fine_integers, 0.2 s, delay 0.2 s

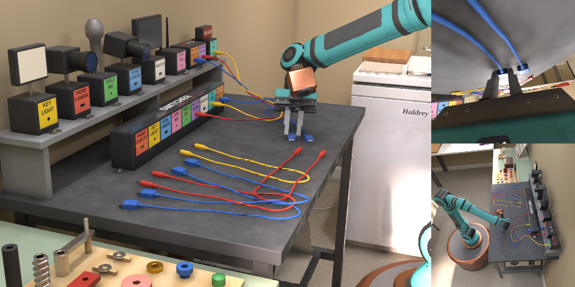R 486 -23 16, -9 68 -72, -99 -14 0, 20. Camera 211 1380 463, 31 -89 -32, -94 -33 1
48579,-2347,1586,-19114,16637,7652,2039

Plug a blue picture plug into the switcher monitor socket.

48781,-2331,3075,-18940,16790,7609,0
